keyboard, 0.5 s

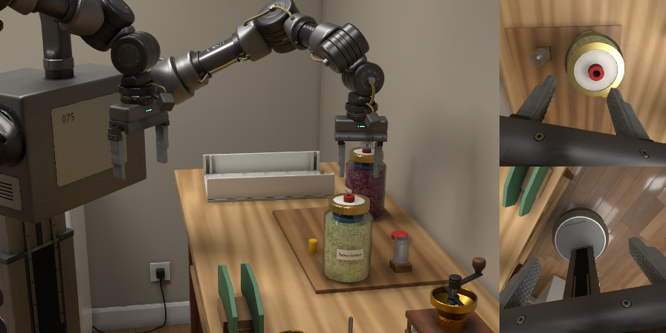R -204 416 1335, 0 100 0, -55 0 -84, 110. L 239 505 1563, 0 100 -2, -100 0 9, 64. Base. Camera 764, 0 30 95, 100 0 0

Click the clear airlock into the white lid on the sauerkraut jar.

L> d65 f31 w15 k4 q51 l2 x7
